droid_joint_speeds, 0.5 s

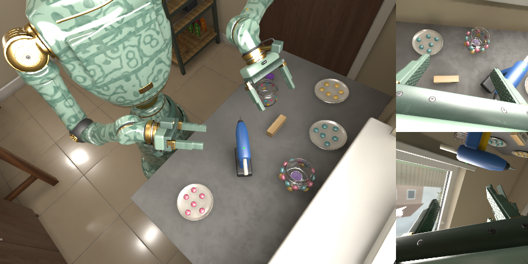R joints 16 9 -28 117 47 -47 -35, 500 18 1016, 67 73 -13, -69 54 -49, 85. L joints 66 62 -66 125 61 -86 -91, 532 274 1011, 71 1 -71, 1 -100 0, 110. Torso joints 342. Base. Camera 845 -118 1625, -50 19 -84, 57 80 -16

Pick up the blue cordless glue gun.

[0.10, 0.25, -0.35, -0.05, -0.84, 0.42, -1.02, 0.23, 0.00, 0.00, 0.00, 0.00, 0.00, 0.00, 0.00, 0.00, 0.000, 0.000, 0.000, 0.000]
